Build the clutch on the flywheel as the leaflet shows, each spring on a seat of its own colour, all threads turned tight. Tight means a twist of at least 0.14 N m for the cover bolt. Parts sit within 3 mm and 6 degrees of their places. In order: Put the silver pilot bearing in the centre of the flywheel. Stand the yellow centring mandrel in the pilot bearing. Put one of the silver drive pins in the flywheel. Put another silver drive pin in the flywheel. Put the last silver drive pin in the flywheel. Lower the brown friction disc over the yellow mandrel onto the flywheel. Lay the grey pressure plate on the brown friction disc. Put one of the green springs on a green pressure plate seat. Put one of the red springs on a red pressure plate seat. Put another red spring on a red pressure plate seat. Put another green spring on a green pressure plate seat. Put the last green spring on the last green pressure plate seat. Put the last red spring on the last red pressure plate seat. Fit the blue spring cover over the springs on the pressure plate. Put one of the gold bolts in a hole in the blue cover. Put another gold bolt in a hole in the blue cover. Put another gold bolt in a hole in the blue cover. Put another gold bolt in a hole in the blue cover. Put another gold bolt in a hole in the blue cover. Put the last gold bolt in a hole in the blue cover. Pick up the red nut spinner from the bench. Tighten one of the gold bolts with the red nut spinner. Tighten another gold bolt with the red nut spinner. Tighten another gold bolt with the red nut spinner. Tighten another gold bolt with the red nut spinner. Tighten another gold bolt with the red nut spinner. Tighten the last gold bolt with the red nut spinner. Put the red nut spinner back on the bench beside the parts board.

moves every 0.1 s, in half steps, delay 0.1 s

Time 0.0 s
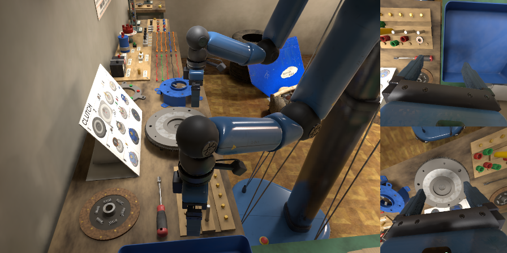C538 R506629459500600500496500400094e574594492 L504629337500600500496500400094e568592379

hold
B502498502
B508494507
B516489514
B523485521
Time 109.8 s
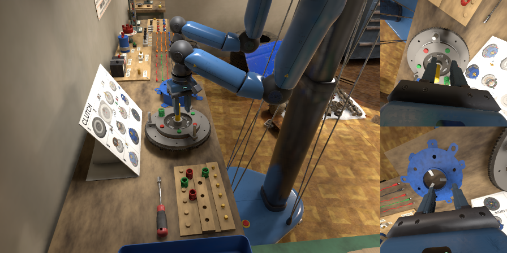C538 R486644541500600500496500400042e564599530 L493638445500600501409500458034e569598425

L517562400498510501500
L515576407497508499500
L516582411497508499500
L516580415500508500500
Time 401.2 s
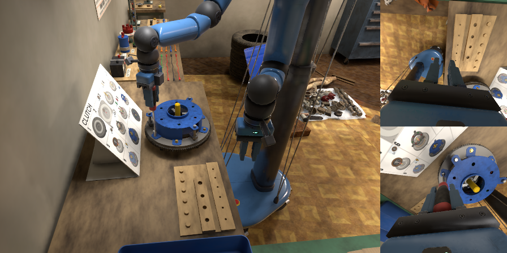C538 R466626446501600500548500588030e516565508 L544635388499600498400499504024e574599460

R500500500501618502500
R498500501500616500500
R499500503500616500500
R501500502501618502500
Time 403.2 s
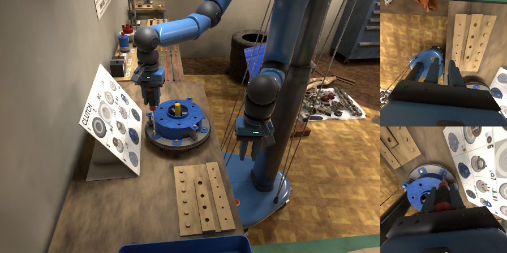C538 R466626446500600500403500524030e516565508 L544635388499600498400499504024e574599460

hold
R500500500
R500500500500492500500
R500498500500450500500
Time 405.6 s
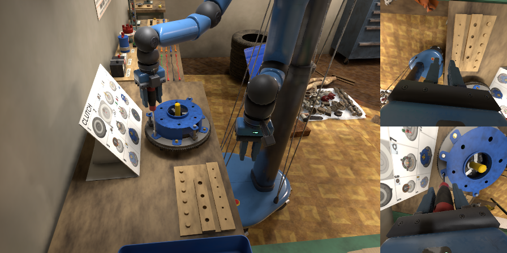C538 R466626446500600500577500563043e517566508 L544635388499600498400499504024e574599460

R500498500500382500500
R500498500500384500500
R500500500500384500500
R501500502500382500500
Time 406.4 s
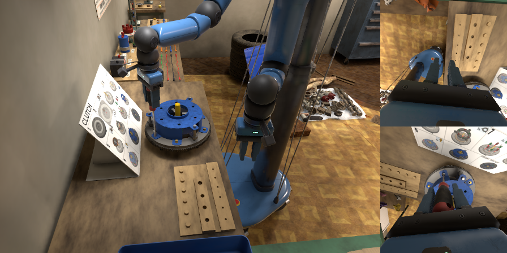C538 R466626446500600500440500580041e516565508 L544635388499600498400499504024e574599460

R500500500500500500466
hold
hold
hold
R501500502500546500500
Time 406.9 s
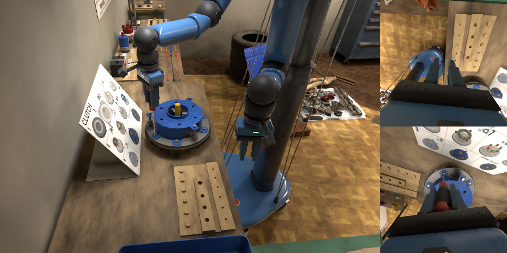C538 R466626446500600500439500580033e516565508 L544635388499600498400499504024e574599460

R501500502498592501500
R500500500500606500500
R500500500500608500500
R500500500500608500500
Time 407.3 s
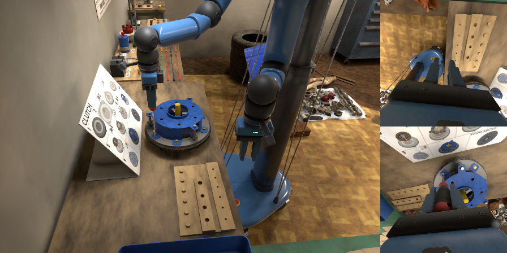C538 R466626446500600500489500599033e516565508 L544635388499600498400499504024e574599460

R500500500500606500500
R500500500500608500500
R500500500501608502500
R500500500501608502500
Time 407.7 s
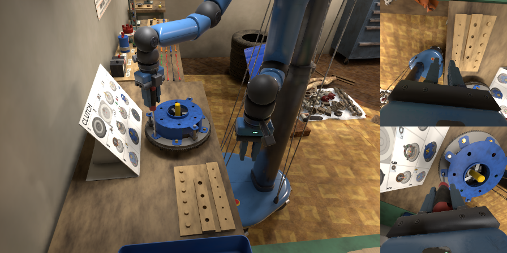C538 R466626446500600500573500568033e516565508 L544635388499600498400499504024e574599460

R498500501500608500500
R498500501500608500500
R500500500500608500500
R501500502501608502500
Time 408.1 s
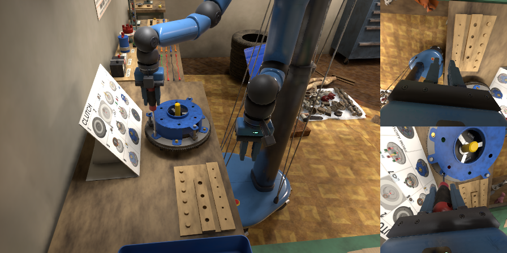C538 R466626446500600500600500493033e516565508 L544635388499600498400499504024e574599460

R501500502501606502500
R498500501500606500500
R498500501500608500500
R501500502500608500500
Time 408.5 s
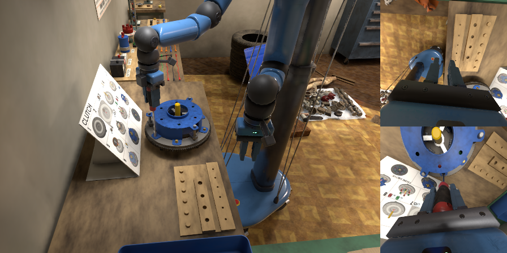C538 R466626446500600499563499423033e517566508 L544635388499600498400499504024e574599460

R501502502500600500500
R500502500502564499500
hold
hold
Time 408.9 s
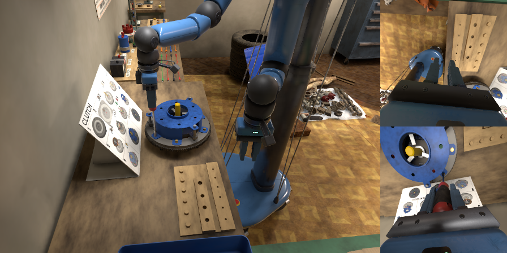C538 R466626445500600500511500401033e517565508 L544635388499600498400499504024e574599460

hold
R501500502500496500500
R501500502500486500500
R501500502500484500500
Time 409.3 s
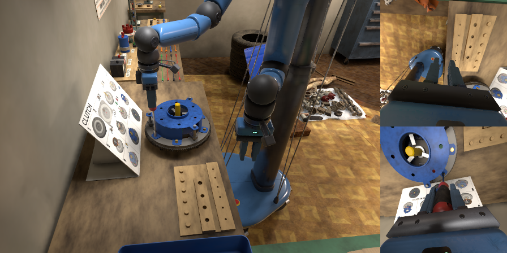C538 R466626446500600499513499401033e517566508 L544635388499600498400499504024e574599460

hold
R500498500
R500494500
R500488500
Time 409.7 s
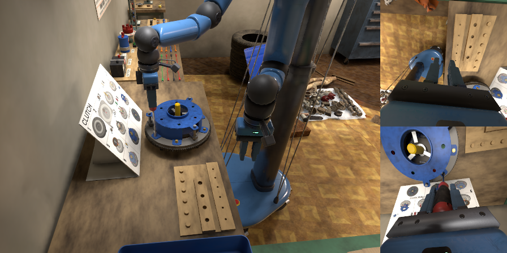C538 R466626446500600499519499402033e517566508 L544635388499600498400499504024e574599460

R500486500
R500486500
R500486500
R500488500
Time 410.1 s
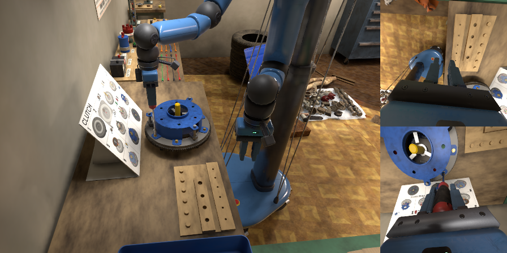C538 R466624446500600500519500402033e517566508 L544635388499600498400499504024e574599460

R500488500
R501490502
hold
hold
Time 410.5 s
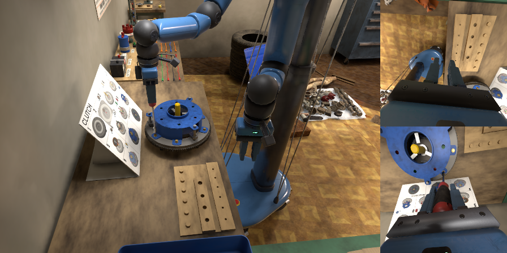C538 R466621446500600499519500402033e517566508 L544635388499600498400499504024e574599460

R502498499
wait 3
R503498497500454500500
R506498493501408502500
R510498488501392502500
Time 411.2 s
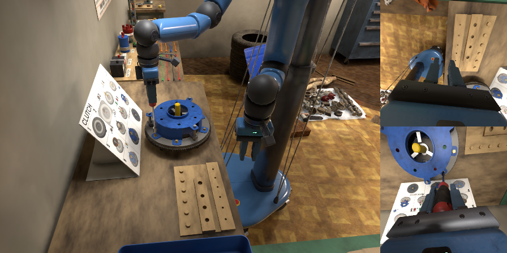C538 R467621445500600499532500405033e517566508 L544635388499600498400499504024e574599460

R517498481500392500500
R522496479500390500500
R526496478500388500500
R532498478500388500500
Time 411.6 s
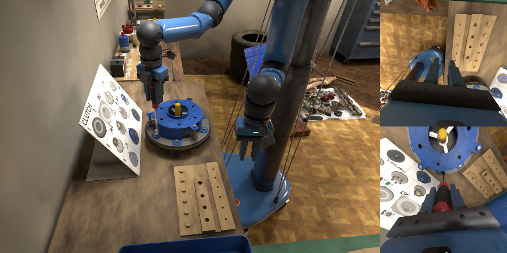C538 R469621442500600499587500450033e518565506 L544635388499600498400499504024e574599460

R535496479500388500500
R538496482500388500500
R539496486500388500500
R537498491500388500500
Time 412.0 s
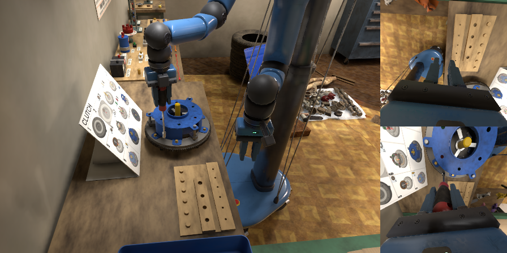C538 R476620437500600499594500533033e522565504 L544635388499600498400499504024e574599460

R537498495500388500500
R531496497500388500500
R527498499500390500500
R520498501500392500500
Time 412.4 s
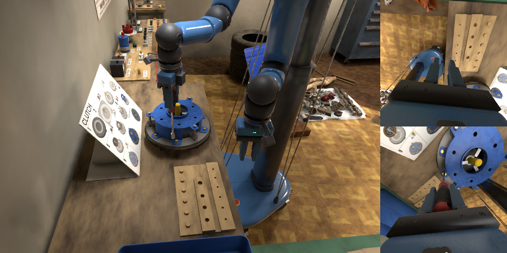C538 R485620436500600500526500596033e526568504 L544635388499600498400499504024e574599460

R511498502500400500500
R504504501500438500500
R502508499
hold
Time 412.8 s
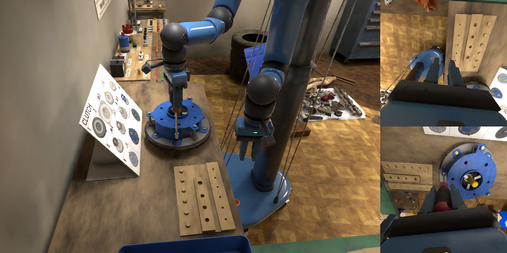C538 R488620436500600500460500592033e528569505 L544635388499600498400499504024e574599460

R501500502500500500500
R501500502
hold
hold
hold
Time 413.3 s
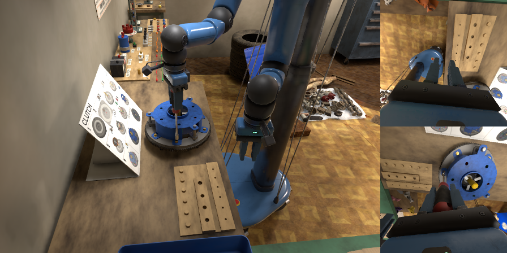C538 R488621436500600500459500591033e528570505 L544635388499600498400499504024e574599460

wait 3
R500506500500498500500
R498510501500496500500
R498508501
hold
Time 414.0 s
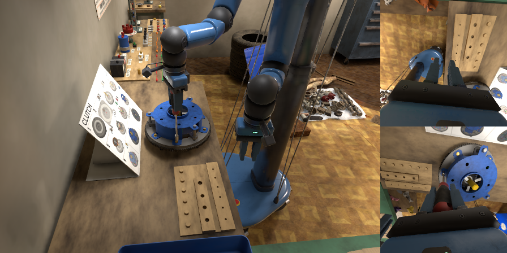C538 R488622436500600501458500591033e528570505 L544635388499600498400499504024e574599460

hold
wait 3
R501502502500508500500
R501504502500520500500
R500502500500526500500
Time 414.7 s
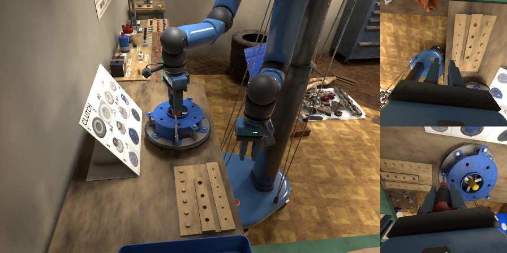C538 R488623436500600500458500591033e528570505 L544635388499600498400499504024e574599460

R500500500500530500500
R500500500500530500500
R500502500500526500500
R500502500500514500500
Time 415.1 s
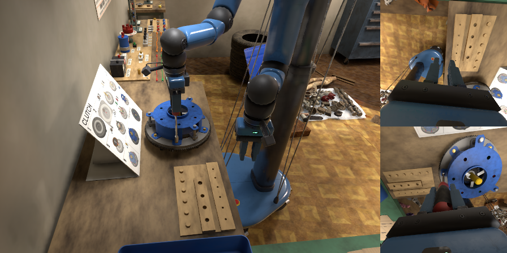C538 R488624436501600500478500598033e527570505 L544635388499600498400499504024e574599460

R500504500
hold
hold
hold
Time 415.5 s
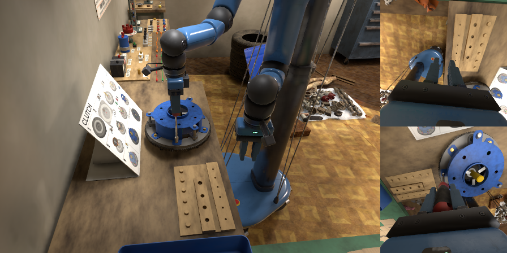C538 R488625436501600500487500599033e527570505 L544635388499600498400499504024e574599460

R501498502500548500500
R501500502500596500500
R500500500500610500500
R500500500500612500500
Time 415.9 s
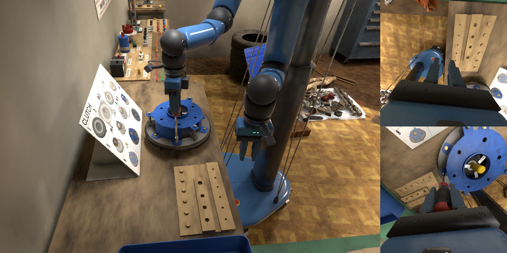C538 R488625436501600500522500597033e527570505 L544635388499600498400499504024e574599460

R500500500501612502500
R500500500501612502500
R500500500500612500500
R500500500500612500500
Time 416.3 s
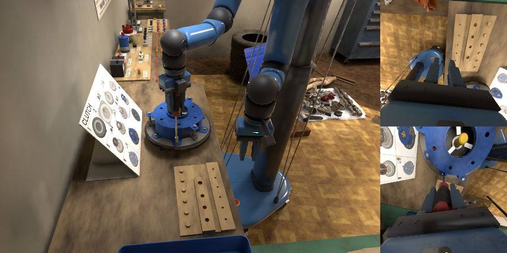C538 R488625436501600500582500557033e528570505 L544635388499600498400499504024e574599460

R500500500500612500500
R500500500501612502500
R500500500501610502500
R498500501500612500500
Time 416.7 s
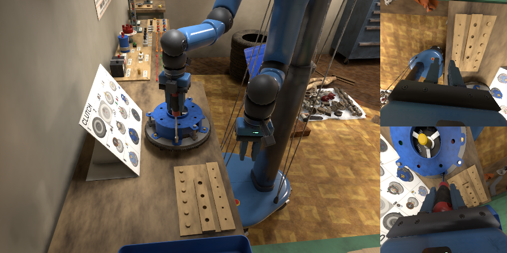C538 R488625436500600500594500465033e528570505 L544635388499600498400499504024e574599460

R498500501500612500500
R498500501501612502500
R501500502501612502500
R501500502501612502500
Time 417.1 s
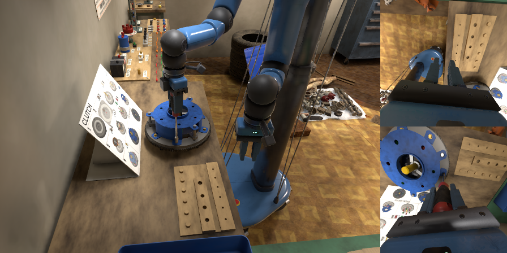C538 R488625436500600500535500406033e528570505 L544635388499600498400499504024e574599460

R500500500501612502500
R498500501501612502500
R499500503500612500500
R499500503500612500500
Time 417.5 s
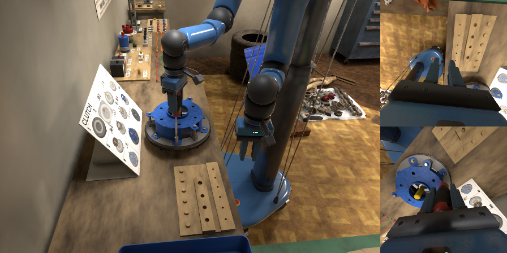C538 R488625436500600500453500412033e528570505 L544635388499600498400499504024e574599460

R500500500501612502500
R500500500503612501500
R500500500501612502500
R501500502500604500510
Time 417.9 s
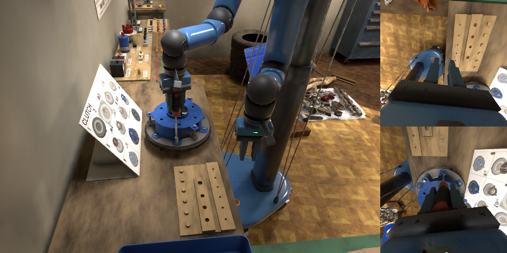C538 R488625436500600500403500478033e528570505 L544635388499600498400499504024e574599460

R501500502500564500500
R500500500500522500500
hold
hold
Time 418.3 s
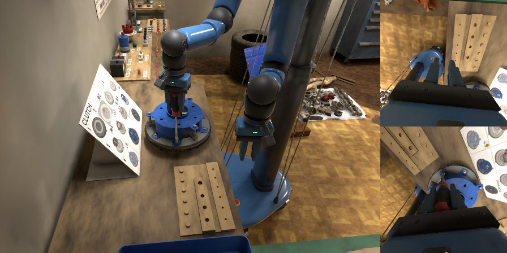C538 R488625436500600500404500528035e528570505 L544635388499600498400499504024e574599460

hold
R500498500500492500500
R500498500500450500500
R500498500500406500500
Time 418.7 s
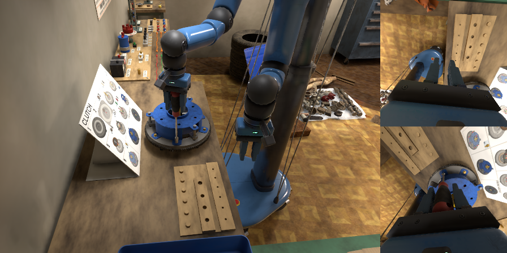C538 R488625436500600500404500527043e528570505 L544635388499600498400499504024e574599460

R501500502500388500500
R501500502500384500500
R500500500500382500500
R500498500500382500500
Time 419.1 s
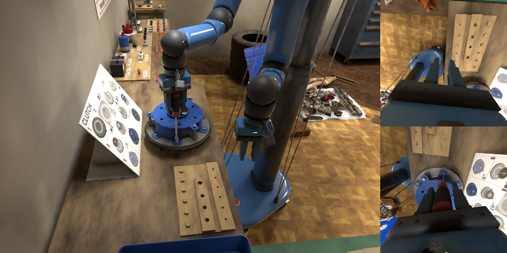C538 R488625436500600500409500459043e528570505 L544635388499600498400499504024e574599460

R500498500500384500500
R500500500500384500500
R500500500500382500500
R501500502500382500500
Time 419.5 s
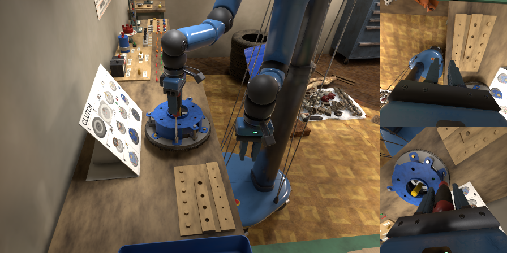C538 R488625436500600500485500401043e528570505 L544635388499600498400499504024e574599460

R501500502500384500500
R500500500500384500500
R500498500500382500500
R500498500500382500500
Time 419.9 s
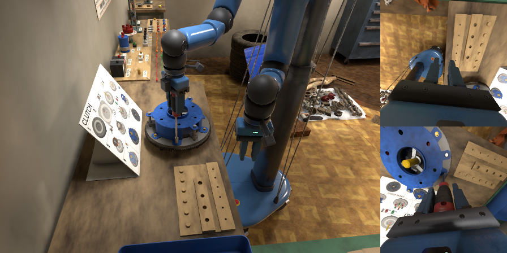C538 R488625436500600500568500427043e528570505 L544635388499600498400499504024e574599460

R500500500500384500500
R500500500500384500500
R500500500501384502500
R500500500501382502500
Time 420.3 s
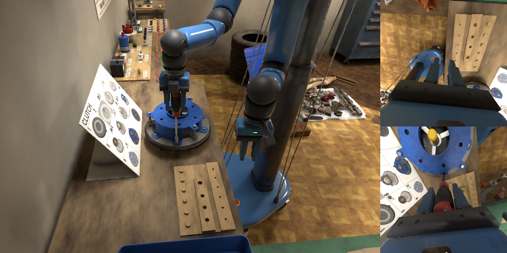C538 R488625436500600500600500496043e528570505 L544635388499600498400499504024e574599460

R502500499500382500500
R502498499500384500500
R500498500500384500500
R501500502500382500500
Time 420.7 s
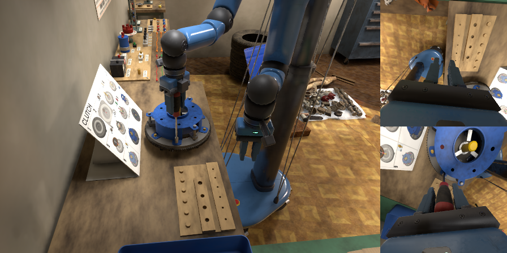C538 R488625436500600500557500582043e528570505 L544635388499600498400499504024e574599460

R501500502500382500500
R500500500500384500500
R500498500500384500500
R500500500500392500460
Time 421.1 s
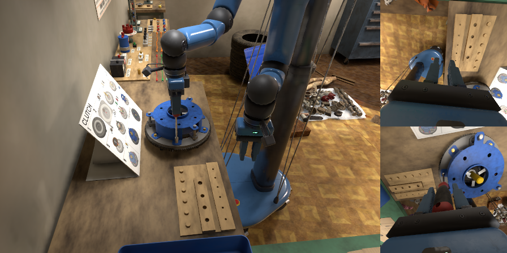C538 R488625436500600500483500599043e528570505 L544635388499600498400499504024e574599460

R500500500500432500460
R500500500500476500460
R500498500500496500461
hold
